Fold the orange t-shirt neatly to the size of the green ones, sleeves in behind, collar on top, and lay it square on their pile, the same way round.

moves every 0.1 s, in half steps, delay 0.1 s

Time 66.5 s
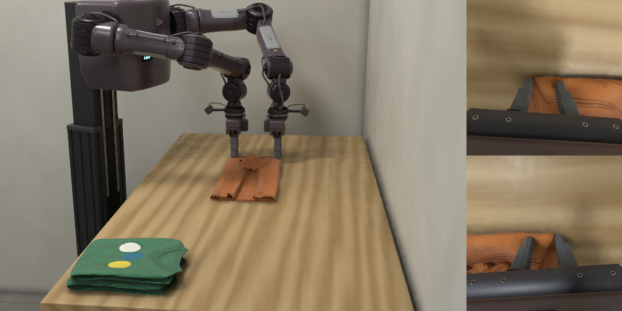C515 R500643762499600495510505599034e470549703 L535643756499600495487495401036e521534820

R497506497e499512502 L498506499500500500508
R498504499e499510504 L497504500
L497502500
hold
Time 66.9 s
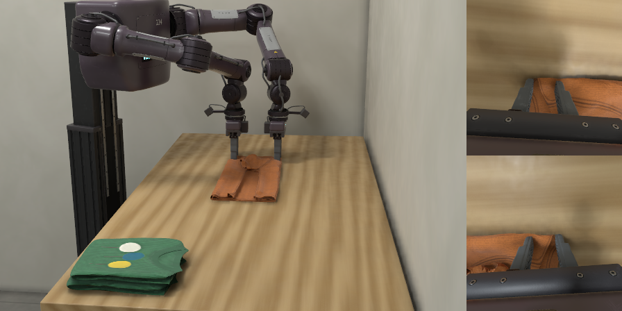C515 R500644762499600495510505599034e470551703 L535644756499600495487495401034e521534820

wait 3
R497502497500500500494 L497500497500500500494
R497502495500500500490 L497500495500500500490
R496502492 L498500493
R498502490501500498490 L496500492501500498490
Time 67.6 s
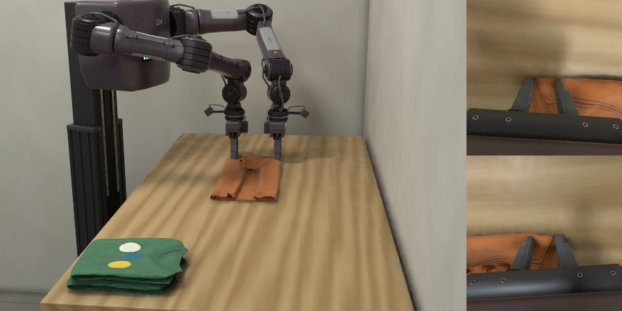C515 R499644761499600494510506599034e470551703 L535644756499600495487494401034e521534820

R498502490 L496500492
R495502493500500500490 L495502493500500500490
R496502492 L497502495
R497502495502500501494 L497502495500500500493
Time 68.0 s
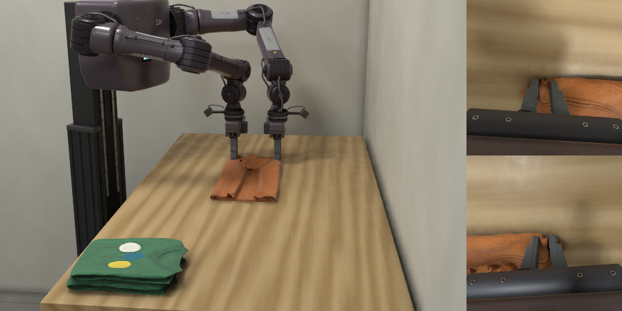C515 R499644759500600494510506599015e470551701 L535644754499600494487494401016e521534819

R496504492 L495502493
R496504492500500500497 L495502493502500501497
L497502495
L498502496
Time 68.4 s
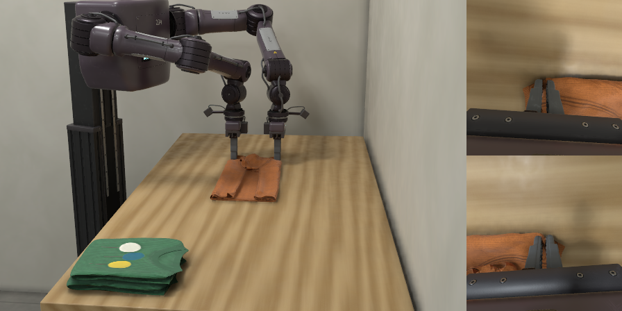C515 R499644758499600494510506599006e470551700 L535644753499600495487495401006e521534817

hold
L497502497
R495502496500500500490
hold
R497504497
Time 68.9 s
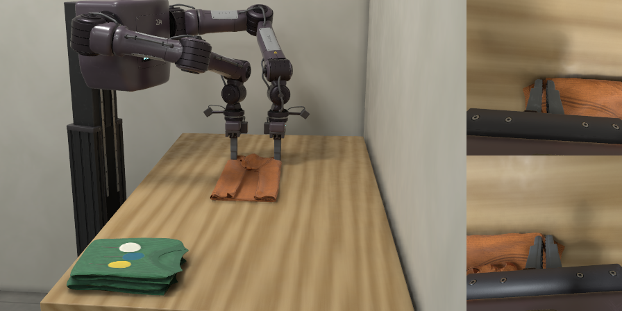C515 R499644758500600494510506599005e470551700 L535644753499600495487495401006e521535817

hold
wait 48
R496500499 L497498497
R497496497503500500500 L497494497501500498500
R495490496 L497488495
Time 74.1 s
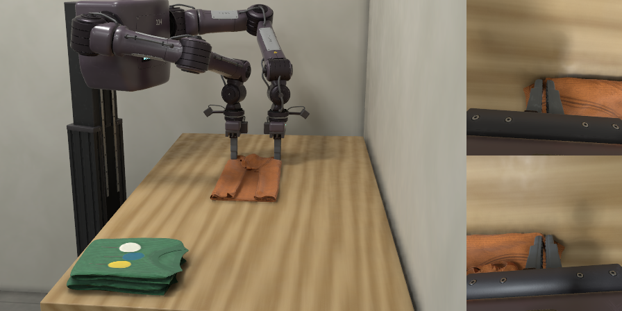C515 R499643758500600495510505599005e470550699 L535644753499600495487495401005e521534817

R494482495503500500500 L495482493503500500500
R495478493504500501500 L497476495504500498500
R497476495506500499500 L498474493504500498500
R497474495504500498500 L497474495506500499500
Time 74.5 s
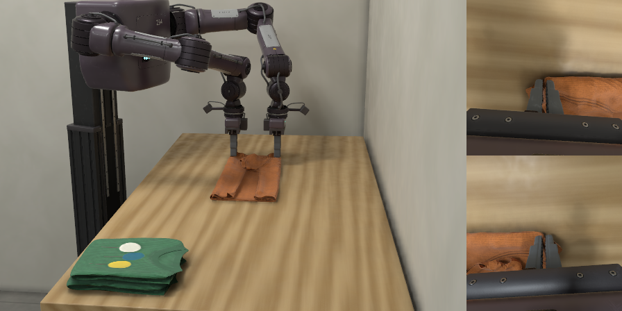C515 R499639757500600498510502599004e470549695 L534639751500600498487498401005e521532816

R497474495504500498500 L497476495506500499500
R496476492506500499500e500482479 L496474492504500498500e501482480
R496476489506500499500e500474479 L496474489506500499500
R496474489506500499500e498472477 L496474489507500498500
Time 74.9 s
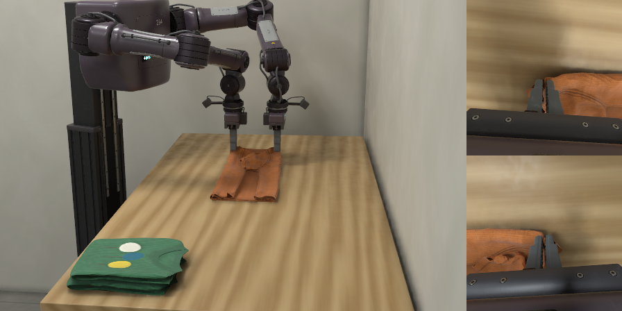C515 R499634755501600502510498599004e469545690 L534634750500600502487502401005e521528812

R496474489507500501500e495478472 L497474487507500498500
R496474486508500499500 L496474489508500499500
R496474486508500499500 L496472486508500499500
R493474486508500499500 L496474486507500498500
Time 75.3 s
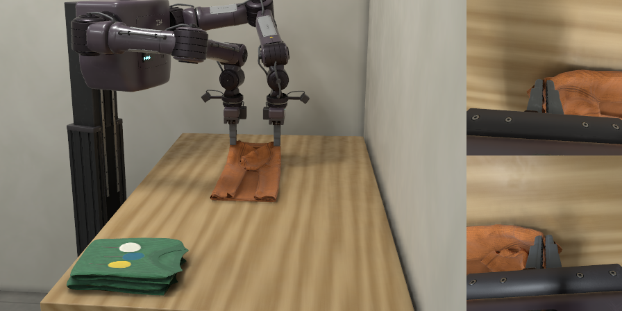C515 R499628753501600507510493599004e468541683 L534628747501600508487508401005e521525807

R494476485507498498500 L494476485506500499500
R496478486507500498500 L494478485508500499500
R496480483507500501500 L496478483508500499500e493480458
R495480481508500499500 L497480482508500499500e490472453
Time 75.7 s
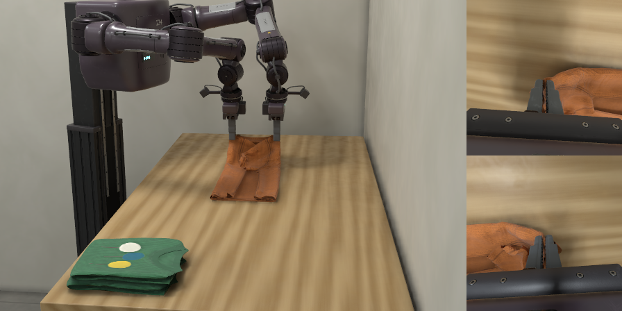C515 R498624749502599513510487599004e465540676 L533624744501599513487513402005e520522800

R495478481508500499500 L495480481508500499500e489476454
R494482482508500499500 L494480482507500498500e491488458
R494484485508500499500 L494482485507500498500e490488463
R496488489506500499500 L496488489507500498500e490488465
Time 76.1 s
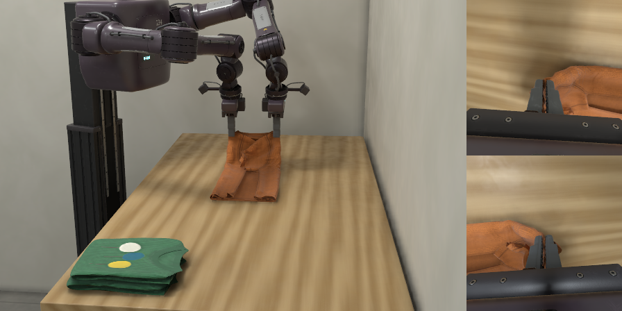C515 R497620745502598519510481598004e462539669 L533620740502598519487519403005e518517792

R496492492503500500500 L495492493e491488474
L498494496
hold
hold
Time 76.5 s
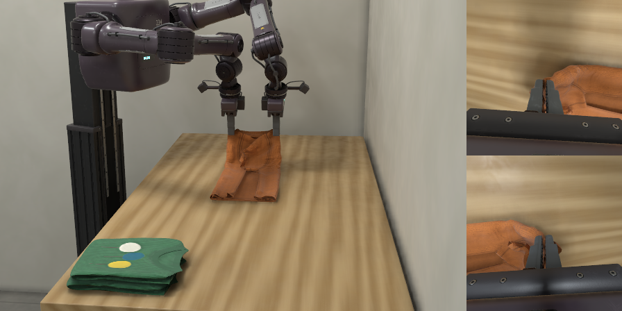C515 R497619744502598520509479597004e461539667 L533619739503598521488521403005e517516789

hold
hold
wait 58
B501498500
B504489500
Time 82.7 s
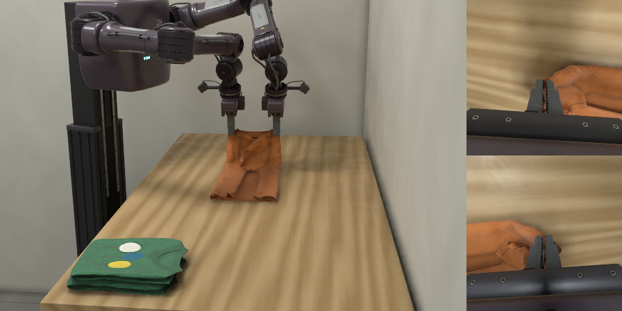C515 R497619744502598520510480597004e461539667 L533619739503598520487521403005e517516788

R498498499501500498500 B508477500
R496498492 B512464500
B516454500
B519447500
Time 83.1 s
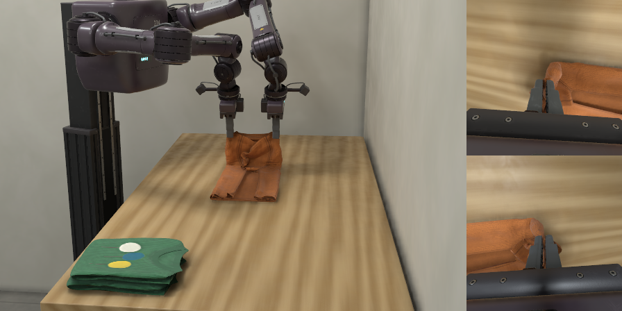C515 R495619729503598520509479597004e458539651 L531619724503598520488520403005e515516773

B521443500
B521443501
B520445501
B517450500
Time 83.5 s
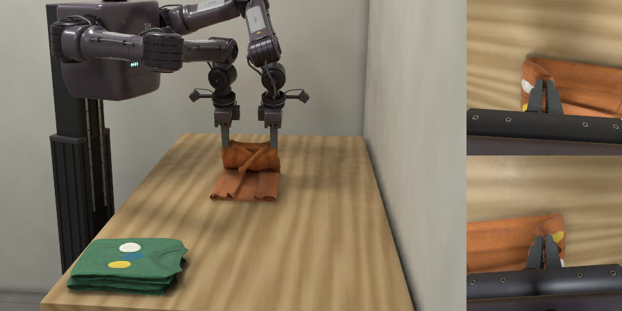C515 R492619702503598521509479597004e456539625 L528619697503598521488521403005e512516747

B515458500
B511468500
B507480500
hold
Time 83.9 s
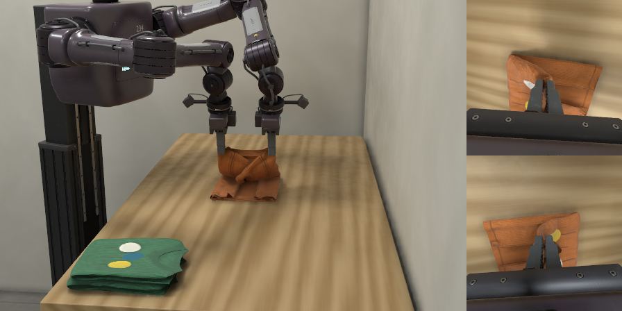C515 R490619686503598521509479597004e453539609 L525619680503598521488521403005e510515732

hold
hold
hold
hold
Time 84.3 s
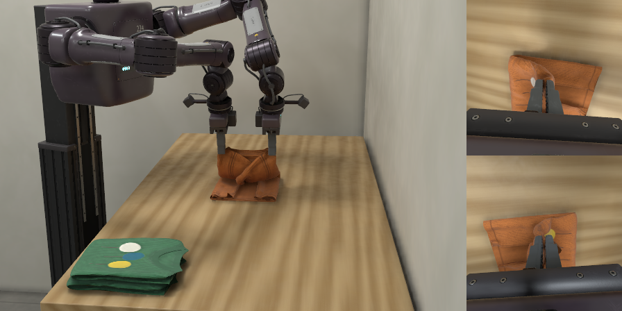C515 R490619688503598520509480597004e454539610 L526619683503598520488520403005e510516732

hold
hold
hold
hold
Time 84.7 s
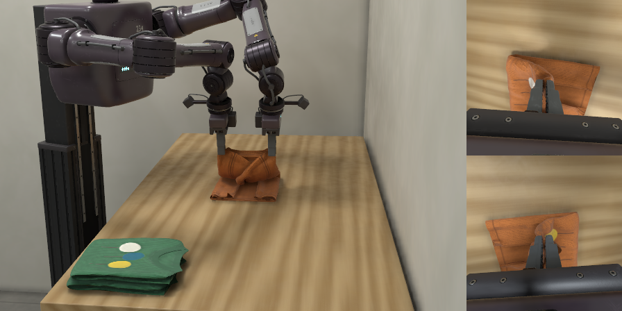C515 R490619687503598521509479597004e453539609 L526619681503598521488521403005e510516731

hold
hold
R498502496 L497500497
R496504492503500500500 L497504495503500500500
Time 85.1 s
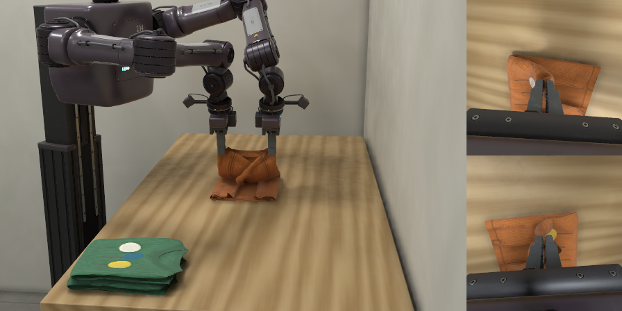C515 R490619687503598521509479597004e453539609 L526619682503598521488521403005e510516731

R495508491506500499500 L496508489506500499500
R493510486508500499500 L496512486507500498500
R494512482508500499500 L497514485507500498500
R494514482508500499500 L496514483508500499500
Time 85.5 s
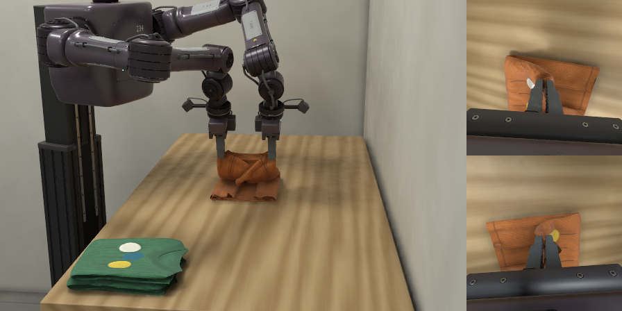C515 R490621684503597525509474596004e450542604 L526621679503597525488525404005e508518725

R494516485510500498500 L494514485510500498500
R494516485510500498500 L496516486510500498500
R493516486508500499500 L496516489508500499500
R495516488508500499500 L496516489507500498500
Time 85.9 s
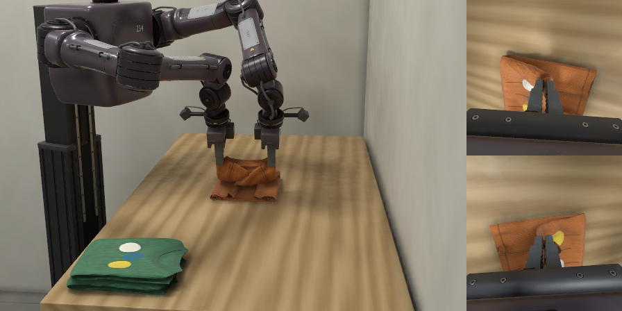C515 R489625680504595532509468594004e445546599 L525625675504595532488532406005e505522715

R496518489508500499500 L498518490507502498500
R496520492508500499500 L498520490508502499500
R495520491508500499500 L498518490508500499500
R495520491508500499500 L498518490507500498500
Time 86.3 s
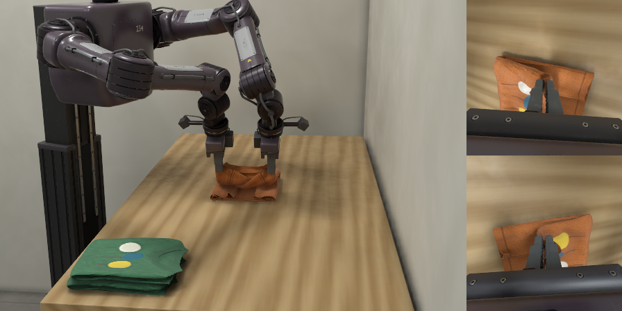C515 R488630678505592538509462592004e440549595 L525630673504592538488538408005e501527707

R496518492507500498500 L496518492507500498500
R498516493507500498500 L497516495507500498500
R498516493506500499500 L498516496506500499500
R497516495506500499500 L498514496504500498500
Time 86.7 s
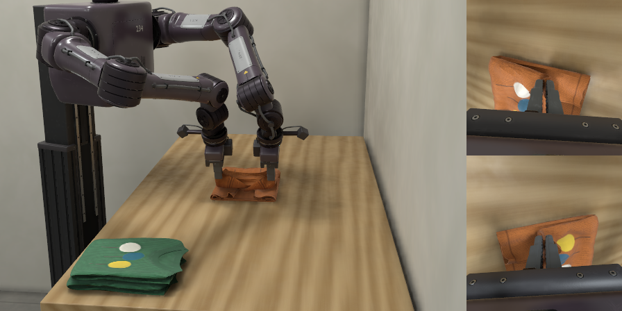C515 R488634676506590543508457590004e437552592 L525634671505590543488543410005e497533701

R498514496 L498514496504500498500
R498514496504500498500 L498514496504500498500
R497514497 L497514497
R498512499503500500500 L497510500503500500500
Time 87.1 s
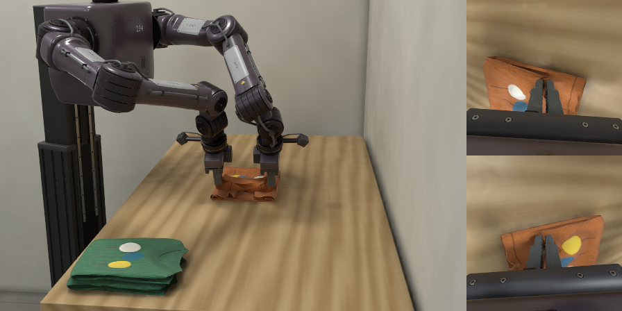C515 R488637674506589545508454589004e434555591 L524637669506589545489546412005e493538697

R500508500503500500500e500498500 L499508502
R497504500 L499504502
L497502503
hold
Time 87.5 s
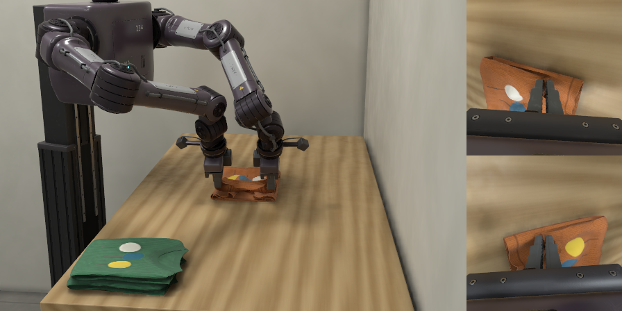C515 R488638674507588547508453588004e434554591 L524638669506588546489547412005e491540695

R500500503
hold
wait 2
L498498506
R499500504 L498498509
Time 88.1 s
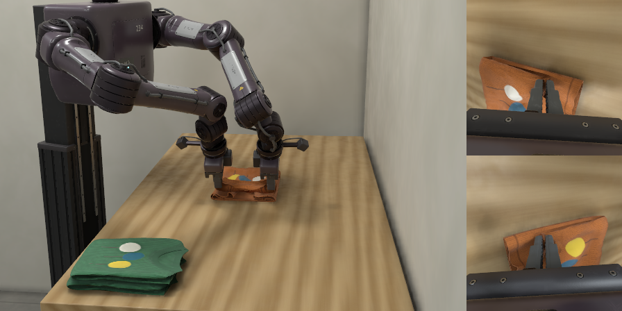C515 R488638674506588546508453588004e434554591 L524639669506589546489547412005e492540695

hold
R499498504
hold
hold
